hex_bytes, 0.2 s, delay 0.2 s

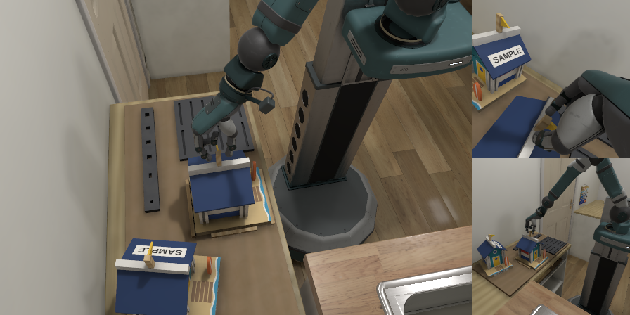R -34 640 438, 15 96 -23, -98 11 -18, 16, tips 15 25 124, 16 69 126, 6 44 74. Base. Camera 1741, 0 83 56, 100 -1 0

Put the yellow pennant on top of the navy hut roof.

8337B96F9800800800D328077E87FF7FE821801800800800800800800
